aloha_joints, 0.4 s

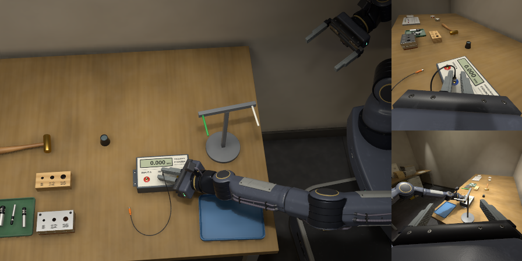R joints 30 -45 -20 140 56 61 74, 280 -270 1192, 89 40 -22, 41 -91 1, 110. L joints -10 88 21 44 21 -5 112, 774 -139 868, 74 -51 -43, -58 -82 -3, 17. Torso joints 529. Camera 831 564 2423, -10 -47 -88, -98 20 1
[-0.173, 1.539, 0.361, 0.766, 0.373, -0.081, 1.951, 0.16, 0.520, -0.788, -0.351, 2.436, 0.980, 1.064, 1.291, 1.00, 0.529]

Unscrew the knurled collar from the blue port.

[-0.069, 1.685, 0.663, 0.403, 0.117, 0.521, 1.610, 0.00, 0.520, -0.789, -0.351, 2.436, 0.980, 1.064, 1.291, 1.00, 0.529]
